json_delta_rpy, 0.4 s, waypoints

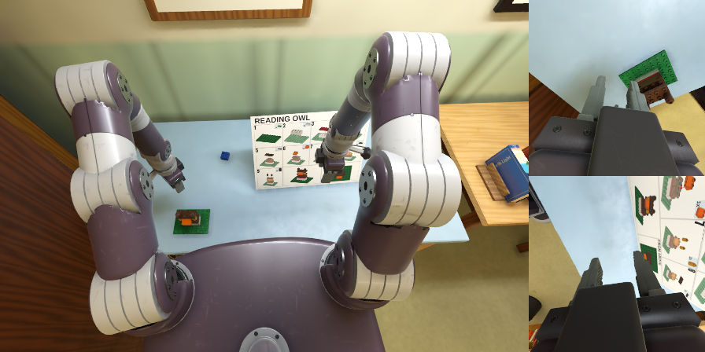R 387 -242 214, 0 0 -100, 100 -9 0, 49. L 429 256 141, 3 6 -100, -77 -64 -6, 35. Base. Camera 7 -7 923, 48 -5 -88, -10 -99 0

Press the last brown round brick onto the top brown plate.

{"right": {"position": {"x": 1.5, "y": 0.6, "z": -0.4}, "rotation": {"roll": 0.1, "pitch": 0.1, "yaw": 0.0}}, "left": {"position": {"x": 39.8, "y": 4.3, "z": 1.1}, "rotation": {"roll": -3.6, "pitch": 1.3, "yaw": -0.4}}}
